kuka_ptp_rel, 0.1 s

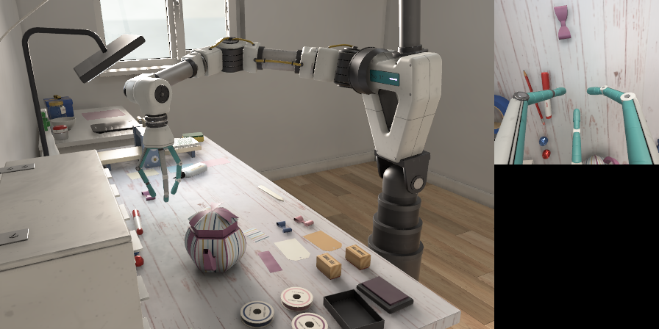R joints 107 37 -113 70 -76 77 61, 665 -211 71, 0 0 -100, -85 52 0, 50, tips 0 -32 200, 27 16 200, -27 16 200. Torso joints 261. Base. Camera 821 901 532, -33 -89 -33, -93 36 -3

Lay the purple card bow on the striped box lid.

PTP_REL {A1 -0.73, A2 1.01, A3 0.23, A4 -2.27, A5 -0.06, A6 0.13, A7 -4.68}
GRIP(50.1)
